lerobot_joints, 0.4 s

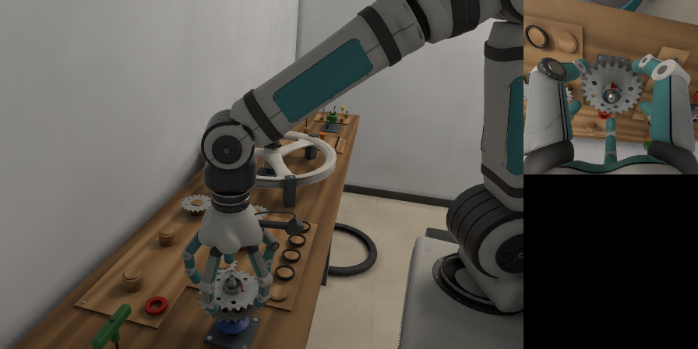R joints -23 4 123 0 54 -28, 438 163 112, 0 -1 -100, 62 79 -1, 106, tips 0 -61 147, 58 -18 147, 36 49 146, -36 49 146, -58 -19 147. Torso joints 565. Camera 200 604 553, 35 -83 -44, -91 -40 2
{"j1.pos": -23.4, "j2.pos": 4.2, "j3.pos": 122.6, "j4.pos": -0.4, "j5.pos": 53.6, "j6.pos": -28.3, "grip.pos": 67, "thumb_x.pos": 0.0, "thumb_y.pos": -60.9, "thumb_z.pos": 146.6, "index_x.pos": 57.7, "index_y.pos": -18.4, "index_z.pos": 147.0, "middle_x.pos": 35.5, "middle_y.pos": 49.4, "middle_z.pos": 146.3, "ring_x.pos": -35.9, "ring_y.pos": 49.5, "ring_z.pos": 146.3, "little_x.pos": -57.9, "little_y.pos": -19.0, "little_z.pos": 147.0, "t1.pos": 564.9}

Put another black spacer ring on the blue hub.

{"j1.pos": -23.5, "j2.pos": 3.5, "j3.pos": 122.2, "j4.pos": -0.4, "j5.pos": 54.7, "j6.pos": -28.3, "grip.pos": 68, "thumb_x.pos": 0.0, "thumb_y.pos": -61.3, "thumb_z.pos": 146.6, "index_x.pos": 58.6, "index_y.pos": -18.5, "index_z.pos": 147.0, "middle_x.pos": 35.4, "middle_y.pos": 49.7, "middle_z.pos": 146.2, "ring_x.pos": -36.1, "ring_y.pos": 50.0, "ring_z.pos": 146.3, "little_x.pos": -57.9, "little_y.pos": -18.8, "little_z.pos": 147.0, "t1.pos": 564.8}
